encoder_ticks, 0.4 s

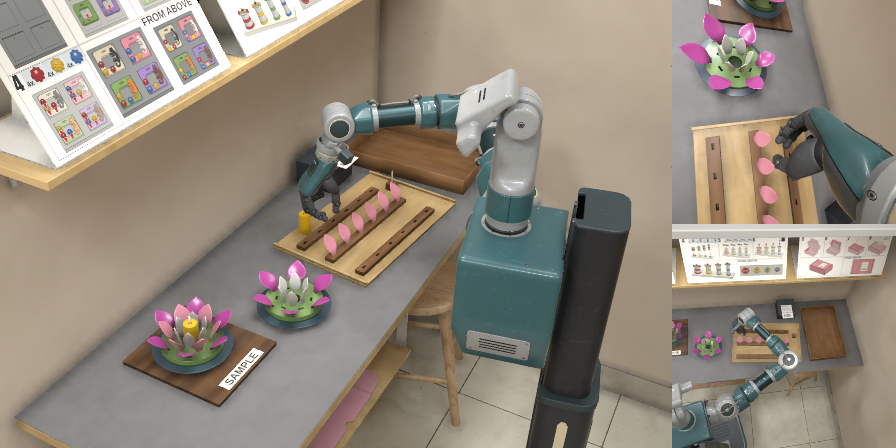R joints 113 75 -114 101 97 -72 -8, 474 -353 122, -31 -20 -93, 79 49 -37, 15, tips 15 32 124, 24 62 126, 7 62 125, -10 41 66, -21 39 60. Torso joints 646. Base. Camera -10 1113 1125, 25 -79 -56, -95 -30 0
3331,2904,749,3199,3150,1232,1961,15,15,32,124,24,62,126,7,62,125,-10,41,66,-21,39,60,646,0,0,2048

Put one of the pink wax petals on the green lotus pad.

3336,2910,735,3181,3108,1218,2148,15,15,32,124,24,62,126,7,62,125,-10,41,66,-21,39,60,650,0,0,2048
